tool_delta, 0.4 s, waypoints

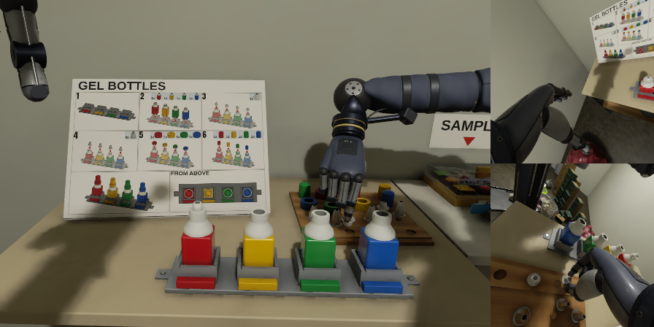R 193 296 631, 0 100 0, -30 0 -95, 4, tips 15 32 124, 16 58 125, 7 44 71, -10 41 63, -21 40 57. L -179 28 285, 0 100 0, 75 0 -66, 96, tips 15 12 123, 21 -106 124, 4 -106 125, -13 -107 122, -28 -104 102. Base. Camera 351, 1 31 95, 100 -2 0

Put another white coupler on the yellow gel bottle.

R415615420500500500496t500503499i500497499m500500500r500500500l500499501 L499500500 B500500500
